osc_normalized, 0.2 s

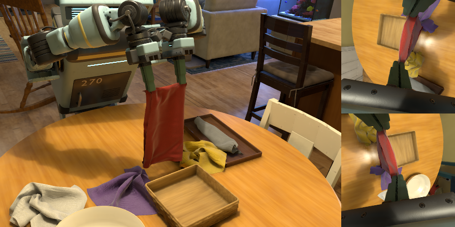R 662 -52 331, 38 8 -92, 92 6 38, 2. L 652 59 331, 38 -4 -93, -93 -5 -37, 2. Base. Camera 1450 -469 717, -75 47 -47, 51 86 5

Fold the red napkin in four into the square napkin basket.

[0.000, 0.000, 0.000, 0.000, 0.000, 0.000, 0.95, 0.000, 0.000, 0.000, 0.000, 0.000, 0.000, 0.96, 0.000, 0.000, 0.000]
